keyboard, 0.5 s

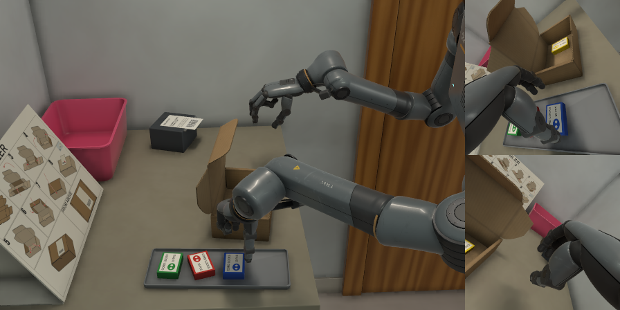R 75 633 1291, -35 94 3, -93 -35 6, 39, tips 16 19 124, 26 75 125, 6 74 125, -13 40 66. L -4 717 886, -6 100 2, 37 5 -93, 83, tips 16 3 124, 28 -96 125, 6 -96 125, -13 -40 66. Base. Camera 1577, -1 50 87, 100 3 0

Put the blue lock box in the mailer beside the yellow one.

L> a13 f9 s8 k2 e19 l2
